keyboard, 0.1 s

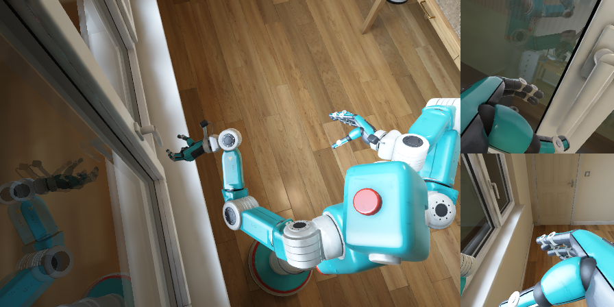R 237 678 309, -83 56 3, 6 3 100, 63, tips 10 -8 81, 14 69 82, 3 70 83, -8 70 80, -19 69 68. L -159 856 344, -82 33 46, 49 0 87, 43, tips 9 -2 82, 14 -55 83, 3 -55 83, -6 -21 47, -12 -22 51. Camera 2214, 0 94 35, 100 0 0

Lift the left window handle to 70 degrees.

L> a9 f4 w6 x1
